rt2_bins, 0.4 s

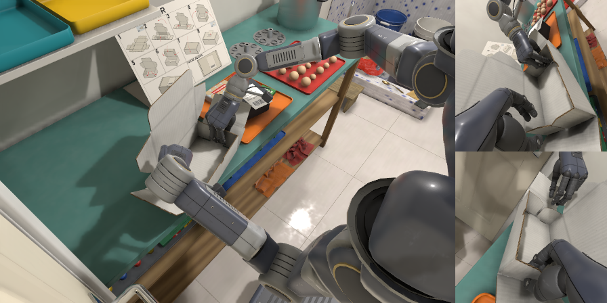R 533 -111 850, 1 1 -100, 11 99 1, 0, tips 13 40 124, 23 50 125, 4 54 125, -10 43 55, -22 42 50. L 521 118 920, 36 5 -93, -39 91 -10, 29, tips 15 -25 124, 23 -68 126, 6 -69 125, -10 -40 64, -22 -40 57. Base. Camera 162 411 1544, 36 -54 -76, -82 -58 2

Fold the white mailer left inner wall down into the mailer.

0 128 128 128 128 128 128 255 128 128 128 128 128 128 128 128 128 128 128 128 128 128 128 111 145 142 110 147 178 119 128 132 128 129 124 128 128 123 128 128 128 128 128 128 129 128 128 128
